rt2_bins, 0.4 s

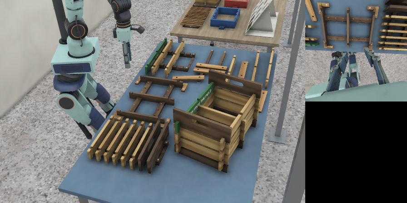R 312 -242 1075, 0 -1 -100, -2 -100 1, 59. Base. Camera 508 -1698 1944, -5 79 -61, 100 1 -7

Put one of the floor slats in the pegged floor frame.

0 174 169 89 127 123 121 167 128 128 128
